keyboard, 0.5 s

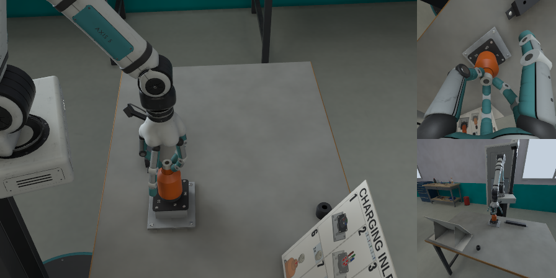R -125 874 848, 1 100 -2, 100 -1 2, 24, tips 0 -20 147, 89 -29 145, 12 16 147, -12 16 148, -89 -29 145. Base. Camera 1035, -2 69 73, 100 3 0

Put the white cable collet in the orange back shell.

> d6 r24 q1 l2 z9 thumb 0 -6 0 index 15 -5 -9 middle 3 4 0 ring -3 3 -1 little -15 -4 -9
